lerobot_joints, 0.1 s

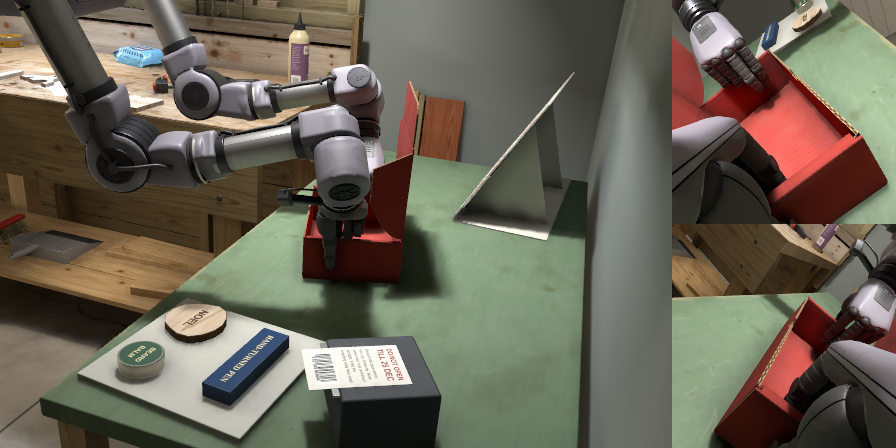R joints 16 -5 89 37 -102 -83, 470 -116 40, 2 7 -100, -4 100 7, 3, tips 15 32 124, 21 50 124, 5 50 124, -12 43 56, -27 37 56. L joints 20 -9 83 28 -98 -80, 499 111 37, 2 2 -100, -3 100 2, 4, tips 14 -29 124, 21 -48 123, 5 -48 123, -12 -43 56, -28 -40 52. Torso joints 694. Base. Camera 513 -1094 515, -3 92 -39, 100 6 5
{"right_j1.pos": 16.1, "right_j2.pos": -5.4, "right_j3.pos": 88.9, "right_j4.pos": 36.8, "right_j5.pos": -101.6, "right_j6.pos": -82.6, "right_grip.pos": 3, "right_thumb_x.pos": 14.6, "right_thumb_y.pos": 31.6, "right_thumb_z.pos": 124.1, "right_index_x.pos": 20.7, "right_index_y.pos": 50.0, "right_index_z.pos": 123.6, "right_middle_x.pos": 5.0, "right_middle_y.pos": 49.6, "right_middle_z.pos": 124.4, "right_ring_x.pos": -11.8, "right_ring_y.pos": 43.4, "right_ring_z.pos": 55.8, "right_little_x.pos": -27.0, "right_little_y.pos": 37.2, "right_little_z.pos": 56.2, "left_j1.pos": 20.4, "left_j2.pos": -8.6, "left_j3.pos": 82.7, "left_j4.pos": 28.0, "left_j5.pos": -98.3, "left_j6.pos": -80.5, "left_grip.pos": 4, "left_thumb_x.pos": 13.7, "left_thumb_y.pos": -29.1, "left_thumb_z.pos": 124.1, "left_index_x.pos": 20.5, "left_index_y.pos": -47.9, "left_index_z.pos": 123.2, "left_middle_x.pos": 5.0, "left_middle_y.pos": -47.8, "left_middle_z.pos": 122.7, "left_ring_x.pos": -11.8, "left_ring_y.pos": -43.2, "left_ring_z.pos": 55.6, "left_little_x.pos": -27.6, "left_little_y.pos": -39.6, "left_little_z.pos": 51.6, "t1.pos": 693.8, "forward.pos": 0.0, "left.pos": 0.0, "turn_left.pos": 0.0}

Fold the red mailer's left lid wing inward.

{"right_j1.pos": 15.8, "right_j2.pos": -4.9, "right_j3.pos": 86.8, "right_j4.pos": 37.6, "right_j5.pos": -101.1, "right_j6.pos": -82.2, "right_grip.pos": 0, "right_thumb_x.pos": 19.9, "right_thumb_y.pos": 71.3, "right_thumb_z.pos": 104.7, "right_index_x.pos": 19.8, "right_index_y.pos": 36.0, "right_index_z.pos": 116.1, "right_middle_x.pos": 5.0, "right_middle_y.pos": 32.1, "right_middle_z.pos": 113.5, "right_ring_x.pos": -11.7, "right_ring_y.pos": 42.5, "right_ring_z.pos": 57.1, "right_little_x.pos": -27.0, "right_little_y.pos": 37.2, "right_little_z.pos": 54.8, "left_j1.pos": 19.3, "left_j2.pos": -5.3, "left_j3.pos": 83.7, "left_j4.pos": 36.5, "left_j5.pos": -98.4, "left_j6.pos": -79.5, "left_grip.pos": 5, "left_thumb_x.pos": 13.7, "left_thumb_y.pos": -28.6, "left_thumb_z.pos": 124.0, "left_index_x.pos": 20.5, "left_index_y.pos": -48.8, "left_index_z.pos": 123.1, "left_middle_x.pos": 5.0, "left_middle_y.pos": -48.8, "left_middle_z.pos": 122.6, "left_ring_x.pos": -11.7, "left_ring_y.pos": -42.6, "left_ring_z.pos": 56.9, "left_little_x.pos": -27.2, "left_little_y.pos": -38.9, "left_little_z.pos": 52.2, "t1.pos": 692.0, "forward.pos": -0.1, "left.pos": 0.1, "turn_left.pos": 0.0}
